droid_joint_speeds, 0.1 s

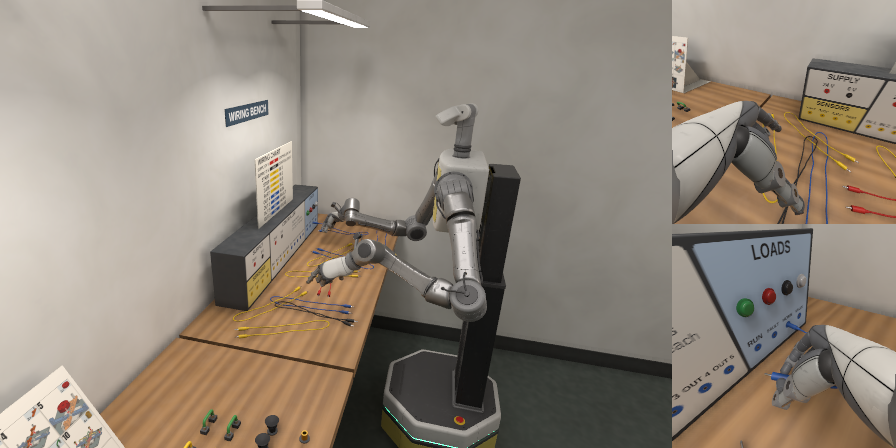R joints 16 13 -13 94 -16 -71 100, 694 -296 67, 51 30 -80, 41 -91 -8, 0, tips 18 39 122, 19 61 124, 7 48 68, -11 46 61. L joints -17 53 -2 136 26 -57 85, 487 395 184, 34 -49 -80, -82 -57 1, 73, tips 9 10 133, 17 -112 134, 7 -47 81, -10 -44 71. Torso joints 803. Base. Camera 133 1687 932, 22 -90 -37, -97 -25 2

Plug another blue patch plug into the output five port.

[0.35, -0.13, -0.34, -0.28, -0.36, -0.87, 1.14, 1.00, 0.000, 0.011, -0.010, 0.000, -0.012, -0.011, 0.000, 0.000, 0.000, 0.000, 0.000, 0.000, 0.00, 0.02, 0.02, 0.02, 0.02, -0.02, 0.01, 0.29, 0.000, 0.000, 0.000, 0.000, 0.000, 0.000, 0.000, 0.000, 0.000, 0.000, 0.000, 0.000, -0.011, 0.000, 0.000, 0.00]
